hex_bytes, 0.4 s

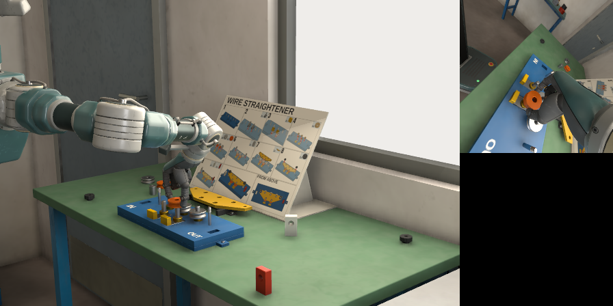R -145 520 1670, 1 100 2, -63 0 77, 25, tips 17 19 124, 16 73 125, 7 45 62, -10 43 56, -22 42 51. Base. Camera 602, 0 23 97, 100 2 0

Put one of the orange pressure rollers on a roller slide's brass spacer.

80D7FB8F3800800800E68800800800800800800800800800800800800800800800800800800
